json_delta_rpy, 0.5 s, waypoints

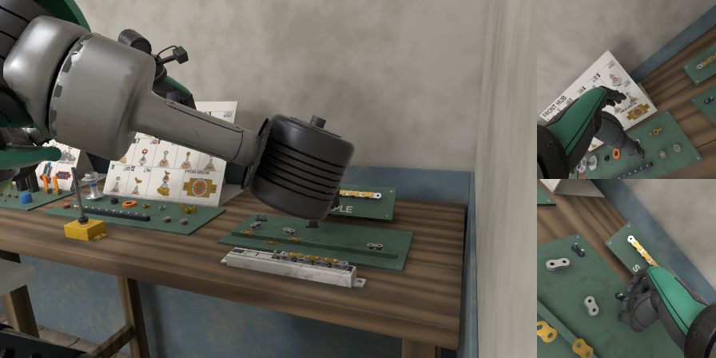R 599 -303 14, 0 1 -100, 96 27 0, 6, tips 17 32 106, 18 62 108, 7 43 74, -10 40 66, -21 39 60. L 589 24 223, 0 0 -100, -100 0 0, 96, tips 15 12 123, 21 -106 124, 4 -106 125, -13 -107 122, -28 -104 102. Base. Camera -210 -598 370, 86 43 -28, 43 -90 -6

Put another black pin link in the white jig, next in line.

{"right": {"position": {"x": -0.4, "y": 3.1, "z": -13.7}, "rotation": {"roll": 0.0, "pitch": -0.1, "yaw": -0.6}, "thumb": {"thumb_x": 0.1, "thumb_y": -0.8, "thumb_z": 0.2}, "index": {"index_x": -0.1, "index_y": -0.2, "index_z": 0.0}, "middle": {"middle_x": 0.0, "middle_y": -0.2, "middle_z": -0.5}, "ring": {"ring_x": -0.2, "ring_y": 0.3, "ring_z": -0.8}, "little": {"little_x": 0.3, "little_y": -0.1, "little_z": 0.1}}, "left": {"position": {"x": -0.1, "y": 0.1, "z": -0.2}}, "base": {"forward": -0.1, "left": 0.0, "turn_left": 0.0}}
